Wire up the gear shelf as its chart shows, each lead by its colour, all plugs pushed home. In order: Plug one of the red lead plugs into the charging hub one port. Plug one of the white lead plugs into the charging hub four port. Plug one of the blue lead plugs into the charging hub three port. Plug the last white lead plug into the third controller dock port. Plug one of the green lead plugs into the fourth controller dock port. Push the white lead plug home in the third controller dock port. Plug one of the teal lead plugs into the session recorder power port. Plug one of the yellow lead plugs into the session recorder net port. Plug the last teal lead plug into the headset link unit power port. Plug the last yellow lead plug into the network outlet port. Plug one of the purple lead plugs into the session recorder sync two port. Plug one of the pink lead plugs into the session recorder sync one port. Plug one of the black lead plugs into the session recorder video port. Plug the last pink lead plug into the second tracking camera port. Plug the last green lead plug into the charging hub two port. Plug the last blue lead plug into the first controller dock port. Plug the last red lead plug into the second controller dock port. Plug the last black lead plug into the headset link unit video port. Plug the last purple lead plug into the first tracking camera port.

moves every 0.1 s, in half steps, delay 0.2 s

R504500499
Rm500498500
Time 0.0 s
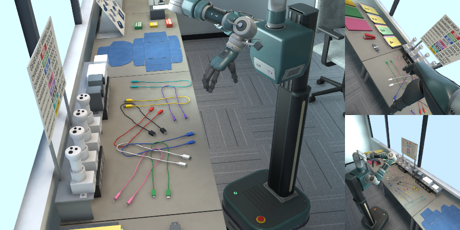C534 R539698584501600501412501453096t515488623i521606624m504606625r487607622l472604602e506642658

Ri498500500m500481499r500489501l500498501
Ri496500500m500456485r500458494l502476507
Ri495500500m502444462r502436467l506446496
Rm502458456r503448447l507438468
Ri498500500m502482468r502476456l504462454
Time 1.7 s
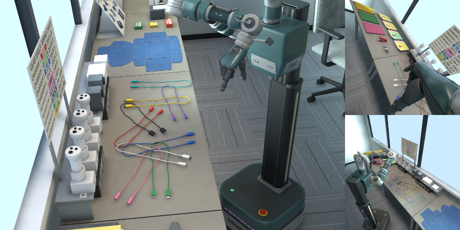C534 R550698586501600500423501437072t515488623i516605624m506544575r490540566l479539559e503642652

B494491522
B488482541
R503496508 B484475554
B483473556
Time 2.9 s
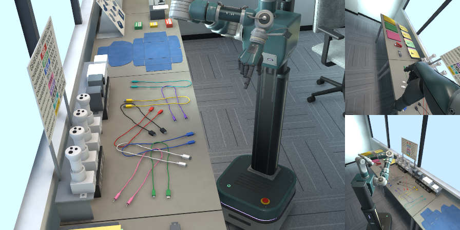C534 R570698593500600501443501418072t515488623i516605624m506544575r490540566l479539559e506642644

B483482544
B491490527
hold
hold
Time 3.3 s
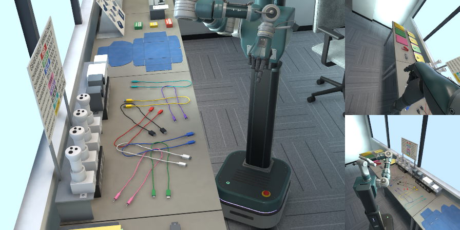C534 R580698602500600500456501410072t515488623i516605624m506544575r490540566l479539559e510642642

hold
hold
hold
hold
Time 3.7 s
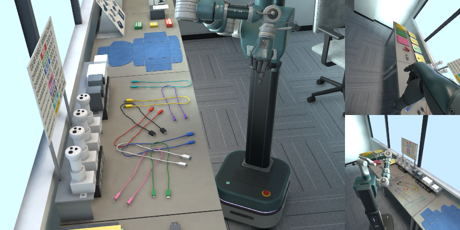C534 R581698601500600501456501410072t515488623i516605624m506544575r490540566l479539559e510642641

hold
hold
hold
hold
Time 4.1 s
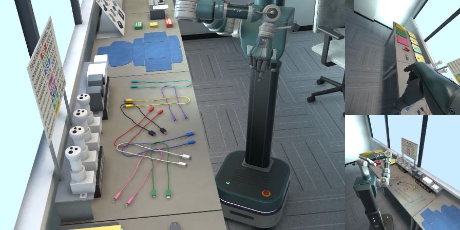C534 R580698601500600501456501410072t515488623i516605624m506544575r490540566l479539559e510642641

R501500502503498498500
R498502501508494497500e484520498
R496504501509492496500
R494506502511492495500e478534496
R491504501513490494500e473542496
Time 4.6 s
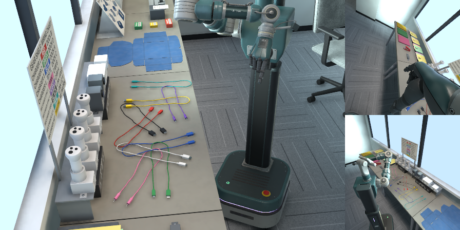C534 R580698601502600503458504409072t515488623i516605624m506544575r490540566l479539559e509644641

R488506501514486493500e470550498
R483508499518484491500e465558502
R478512500519482489500e465562504
R473514499518482488500e462568508
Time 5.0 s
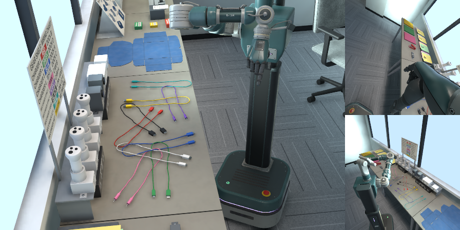C534 R578699602506599513466514407072t515488623i516605624m506544575r490540566l479539559e503652641

R468516499519480485500e461572514
R461520502521478484500e460580519
R453524502519476482500e462584526
R446530502518474481500e462590533
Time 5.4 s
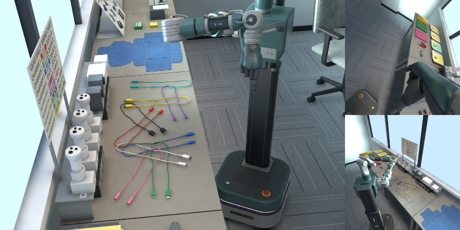C534 R572702602512595528481530407072t515488623i516605624m506544575r490540566l479539559e495666642

R441536506517474479500e465590541
R435542510514474478500e467594548
R428548514511474476500e470590559
R421554519509474474500e472586569
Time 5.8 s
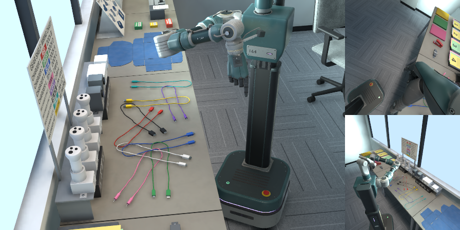C534 R560708603519588544504544410072t515488623i516605624m506544575r490540566l479539559e487685649

R417558527508474476500e478580572
R413564536505476475500e481574583
R412568544501476476500e483566590
R410572553499478477500e489558592
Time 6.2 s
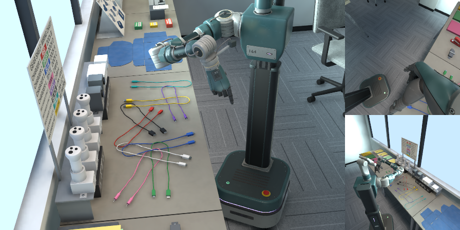C534 R543719607525580555529547417072t515488623i516605624m506544575r490540566l479539559e481703663

R410572560497480478500e493548594
R413570568494480480500e496534594
R416568576492480481500e498524595
R417564582490482485500e502516593
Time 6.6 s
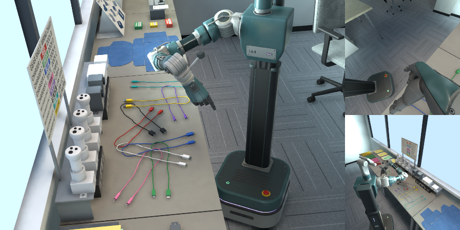C534 R524734618531575559550540423072t515488623i516605624m506544575r490540566l479539559e479716683

R421558587488482486500e502504590
R425550589488482489500e503494584
R429542588487484492500e503486577
R434534588486484493500e502478571
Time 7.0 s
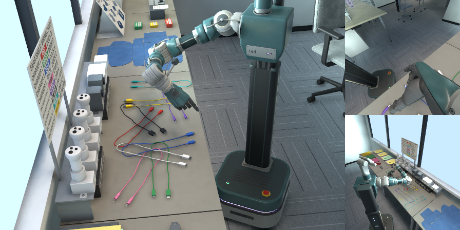C534 R505748636533575557565527428072t515488623i516605624m506544575r490540566l479539559e479719704

R438526587487482494500e502472564
R443518584485482496500e502470554
R447512576486482497500
R453506570487482499500
